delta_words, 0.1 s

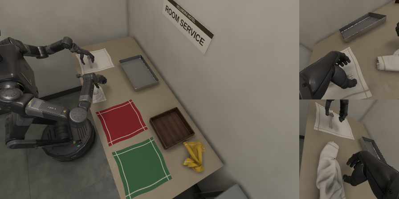R -333 993 802, 0 100 0, 21 0 98, 34, tips 15 22 124, 21 71 125, 4 72 125, -13 72 122, -28 74 110. L -471 973 1037, 10 97 -21, -89 -1 -45, 60, tips 15 -10 124, 21 -84 125, 4 -85 125, -13 -85 122, -28 -87 109. Base. Camera 1875, 7 82 56, 100 -8 0

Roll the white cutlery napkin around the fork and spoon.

R left 3 down 10 away 5 ccw 9 close 1t500500500i500500500m500501500r500501500 L right 0 open 1t500500500i500500500m500500500r500500500l500500500 B500500500
